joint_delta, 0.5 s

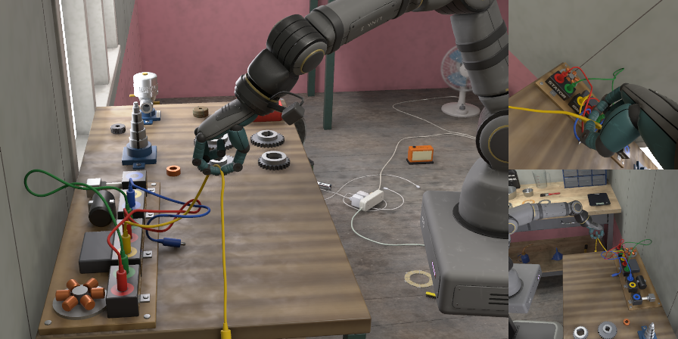R joints 13 19 52 93 135 -49 -134, 510 213 182, 1 -7 -100, 99 14 0, 0, tips 15 33 91, 16 44 92, 5 38 52. Torso joints 504. Camera 371 1163 645, 9 -90 -43, -100 -9 0

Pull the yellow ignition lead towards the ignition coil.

R819481658576669616285501t501510494i502490494m500500501
